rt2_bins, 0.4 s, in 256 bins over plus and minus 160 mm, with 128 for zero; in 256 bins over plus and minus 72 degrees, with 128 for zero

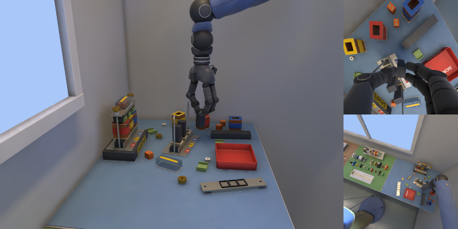R 668 -684 984, 0 -1 -100, -79 61 -1, 15, tips 0 -18 174, 15 20 177, -15 19 176. Base. Camera 562 317 1322, 20 -92 -34, -98 -21 -1

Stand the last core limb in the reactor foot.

0 135 127 136 128 128 157 254 128 128 128 128 128 128 128 128 128 128 128 128
